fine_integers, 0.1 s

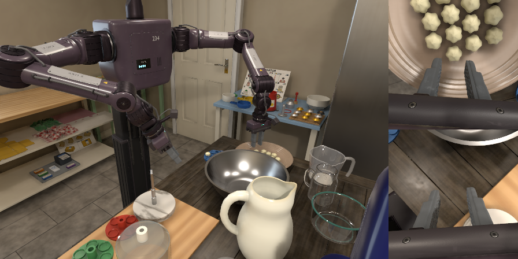R 436 -122 154, 26 46 -85, 87 -50 0, 35. L 482 333 54, 0 0 -100, -26 -97 0, 31. Base. Camera 1023 -602 618, -65 63 -43, 70 72 0
43618,-12207,15370,-24045,-13957,-6911,3528,48160,33271,5350,-31136,4075,-7,3051,0,0,0

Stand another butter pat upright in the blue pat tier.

43639,-12201,15359,-24043,-13952,-6909,3528,48066,33194,3670,-31126,4071,-27,3051,8,0,-1
